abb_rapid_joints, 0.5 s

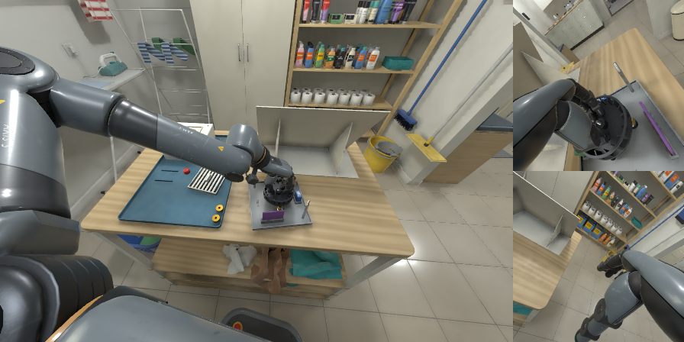R joints 6 81 52 104 -94 111 -172, 380 -419 372, 1 0 -100, 100 1 1, 96, tips 17 -13 122, 29 106 123, 6 107 125, -18 107 121. L joints 104 70 -112 130 76 -24 27, 485 39 73, -1 -1 -100, -48 88 -1, 22, tips 17 -27 123, 25 -67 125, 6 -65 124, -13 -41 61. Torso joints 596. Base. Head 15 45. Camera 128 20 513, 68 18 -71, 25 -97 0
T_ROB_R: MoveAbsJ [6.4,80.9,51.9,103.6,-94.1,111.4,-172.2], vmax, fine, tool0;
T_ROB_R: g_MoveTo 96.0;
T_ROB_R: Set_thumb [16.9,-12.7,121.9];
T_ROB_R: Set_index [29.1,106.0,123.5];
T_ROB_R: Set_middle [5.6,107.0,124.6];
T_ROB_R: Set_ring [-18.0,106.8,121.1];
T_ROB_L: MoveAbsJ [103.9,70.2,-112.4,130.5,75.8,-23.8,27.4], vmax, fine, tool0;
T_ROB_L: g_MoveTo 22.0;
T_ROB_L: Set_thumb [16.8,-27.5,123.5];
T_ROB_L: Set_index [25.3,-67.2,124.9];
T_ROB_L: Set_middle [5.6,-64.7,124.3];
T_ROB_L: Set_ring [-13.3,-41.4,60.6];
Set_torso [595.6];
Set_base [0.0,0.0,0.0];
Set_head [14.6,45.2];

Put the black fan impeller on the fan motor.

T_ROB_R: MoveAbsJ [6.4,80.8,52.0,103.7,-94.1,111.5,-172.2], vmax, fine, tool0;
T_ROB_R: Set_thumb [16.8,-12.7,121.9];
T_ROB_R: Set_index [29.1,105.9,123.5];
T_ROB_L: MoveAbsJ [107.9,72.8,-110.4,131.9,84.4,-26.6,22.8], vmax, fine, tool0;
T_ROB_L: g_MoveTo 34.0;
T_ROB_L: Set_thumb [16.8,-20.0,123.5];
T_ROB_L: Set_index [26.3,-72.6,125.0];
T_ROB_L: Set_middle [5.6,-73.8,124.5];
T_ROB_L: Set_ring [-13.3,-40.4,65.7];
